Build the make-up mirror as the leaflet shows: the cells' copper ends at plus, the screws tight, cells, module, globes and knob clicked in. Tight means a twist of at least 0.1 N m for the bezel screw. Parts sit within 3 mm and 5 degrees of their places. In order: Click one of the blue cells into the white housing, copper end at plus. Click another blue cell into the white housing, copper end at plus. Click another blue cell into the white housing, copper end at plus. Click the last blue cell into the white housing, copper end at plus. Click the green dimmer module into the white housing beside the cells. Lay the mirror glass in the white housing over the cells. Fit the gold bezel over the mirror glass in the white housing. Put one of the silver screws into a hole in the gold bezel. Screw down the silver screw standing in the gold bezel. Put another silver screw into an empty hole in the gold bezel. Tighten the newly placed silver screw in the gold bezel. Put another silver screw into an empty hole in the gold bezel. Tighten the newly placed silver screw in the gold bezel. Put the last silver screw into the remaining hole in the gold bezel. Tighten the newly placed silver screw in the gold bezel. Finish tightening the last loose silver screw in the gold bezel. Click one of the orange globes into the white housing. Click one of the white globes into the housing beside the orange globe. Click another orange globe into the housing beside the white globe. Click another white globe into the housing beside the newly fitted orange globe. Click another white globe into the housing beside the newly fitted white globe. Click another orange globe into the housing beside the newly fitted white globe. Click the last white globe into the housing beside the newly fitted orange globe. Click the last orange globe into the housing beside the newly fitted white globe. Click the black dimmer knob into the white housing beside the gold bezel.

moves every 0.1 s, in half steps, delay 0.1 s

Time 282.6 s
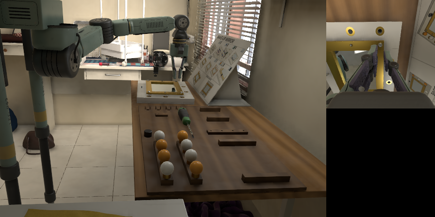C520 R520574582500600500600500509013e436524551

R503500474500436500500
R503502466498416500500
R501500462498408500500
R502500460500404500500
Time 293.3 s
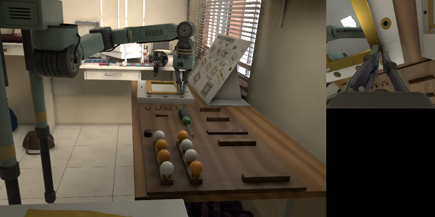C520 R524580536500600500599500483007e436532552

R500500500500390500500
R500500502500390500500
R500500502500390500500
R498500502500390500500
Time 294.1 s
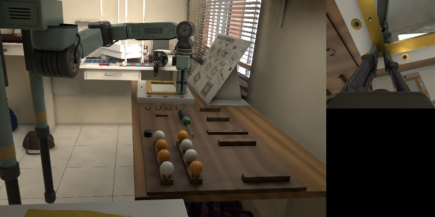C520 R523580536500600500509500600013e435527552

R498500500500398500487
R500502498500436500500
R500500500500476500500
R500500500
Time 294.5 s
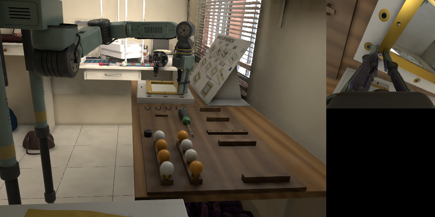C520 R523580536500600500444500583009e434525552

hold
hold
R500500500500508500500
R500500500500546500500
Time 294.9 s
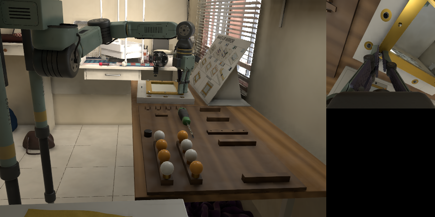C520 R523580536500600500442500581007e434525552

R500500500500588500500
R500500500500606500500
R500500498500610500500
R500500498500614500500
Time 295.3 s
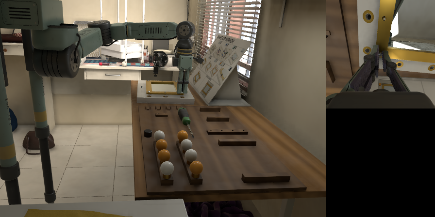C520 R523580536500600500492500600006e435527552

R500500498500610498500
R500500498500610498500
R500500498500610500500
R500500498500610500500
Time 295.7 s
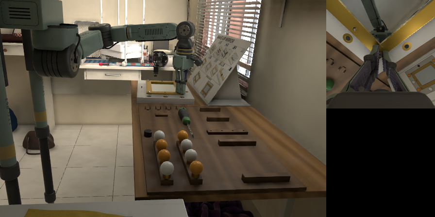C520 R524580536500600500569500572006e435530552

R500500498502606500500
R500500500500464500500
hold
R500500500
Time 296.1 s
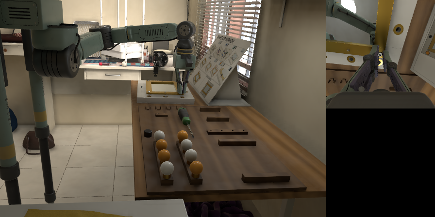C520 R524580536500600500594500533007e436531552

hold
hold
R500500498500520500500
R500500498500540500500
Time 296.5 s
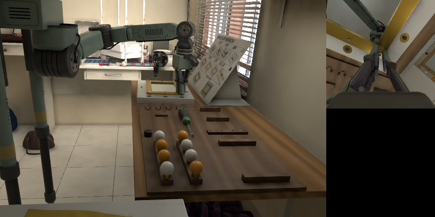C520 R524580536500600499584500554007e435530552

R500500498500548500500
R500500498500544500500
R500500498500528500500
hold
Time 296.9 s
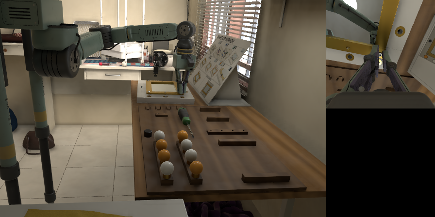C520 R524580536500600500597500525007e436531552

hold
R500500498500502500510
R500500498500502500506
R500498498
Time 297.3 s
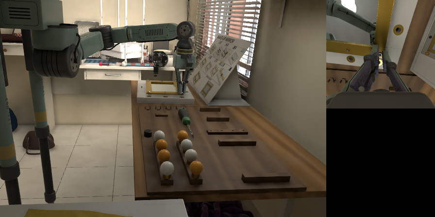C520 R524580536500600500598500521007e436531552

hold
R500500500500492500500
R500500502500456500500
R500500502500416500500
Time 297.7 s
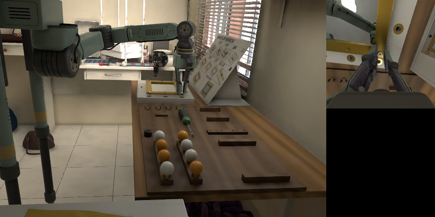C520 R524579536500600500598500522013e436531552

R500500502500396500500
R500502500500394500500
R500502500500396500500
R498500502500394500500e498494500
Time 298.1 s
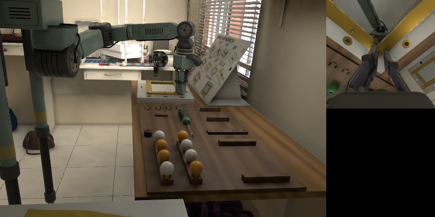C520 R524580536500600500561500579013e435528552

R498500502500392500500
R498502500500396500500
R498502500500394500500
R498502500498402500488
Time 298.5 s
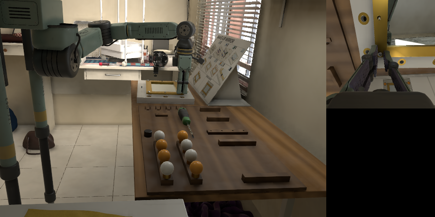C520 R523580536500600500485500599013e435526552

R498502500498440500500
R500502500500478500500
hold
hold
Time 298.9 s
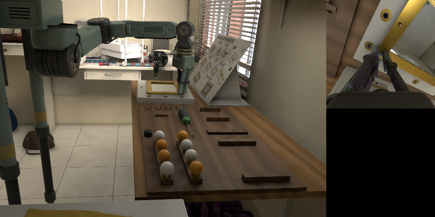C520 R523580536500600499442501582008e434524552

hold
R500502498500508500500
R500502498500546500500
R500502498500584500500
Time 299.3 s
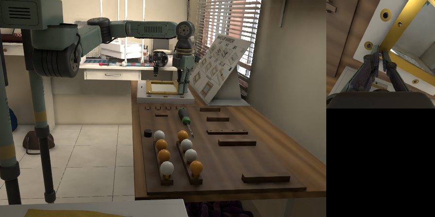C520 R523580536500600500443501582007e434524552

R500500500500480500500
hold
hold
hold
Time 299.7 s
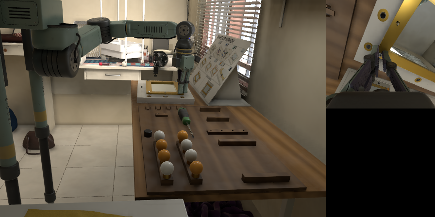C520 R523580536500600499446501584006e434524552

hold
R502500500500520500500
R502500500500540500500
R502500500500548500500
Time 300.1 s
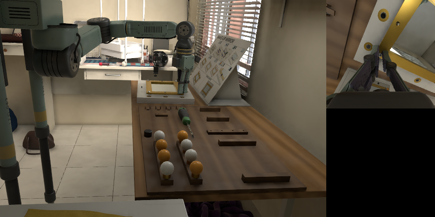C520 R523580536500600499450501587006e434524552

R502500500500546500500
R502500500500530500500
hold
hold
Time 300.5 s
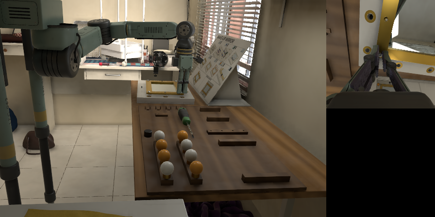C520 R523580536500600499478501598006e434525552

R502500500500522498500
R502500500500542498500
R502500500502548500500
R502500500502546500500
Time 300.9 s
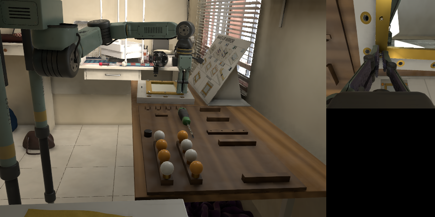C520 R523580536500600499493501600007e434526552

R502500500500530498500
hold
hold
R500500500500500500510
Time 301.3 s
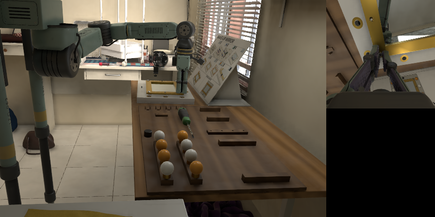C520 R523580536500600500515500599008e435527552

R500500502500500500505
hold
hold
R500502500500508500500
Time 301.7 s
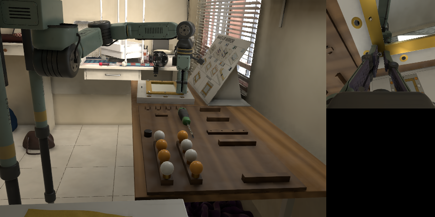C520 R524580537500600500515500599013e435527552

R500500500500548500500
R500500500500590500500
R500500500500610500500
R502498500500616500500
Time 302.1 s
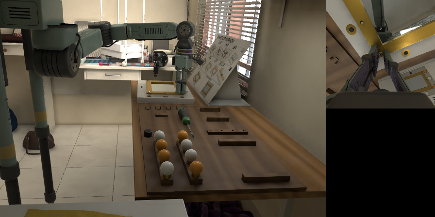C520 R524580537500600499547500588013e435528552

R502496498502618498500
R500496498500608498500
R500498500500568500500
R500500500
